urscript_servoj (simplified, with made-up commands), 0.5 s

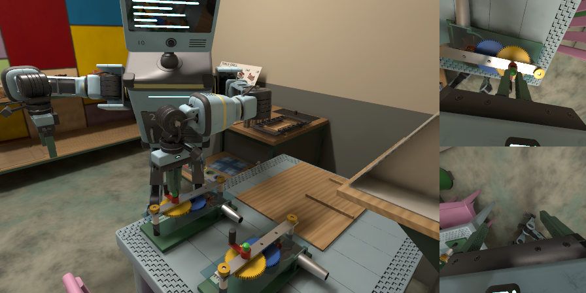R joints 143 81 -98 125 -81 98 -82, 393 -389 932, 1 0 -100, -81 -58 -1, 110. L joints 126 13 -93 78 94 -89 -78, 565 32 875, 0 0 -100, 61 -79 1, 13. Torso joints 335. Base. Camera 1263 96 1308, -91 9 -40, 9 100 2
right: servoj([2.4911, 1.4200, -1.7178, 2.1755, -1.4126, 1.7082, -1.4289])
right: rq_move(0)
left: servoj([2.1913, 0.2303, -1.6147, 1.3648, 1.6341, -1.5483, -1.3564])
left: rq_move(226)
set_torso([0.335])
set_base([0.000, 0.000, 0.0000])

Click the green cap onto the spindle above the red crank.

left: servoj([2.1844, 0.2303, -1.6174, 1.3648, 1.6284, -1.5428, -1.3563])
left: rq_move(255)
set_base([0.000, 0.000, 0.0002])
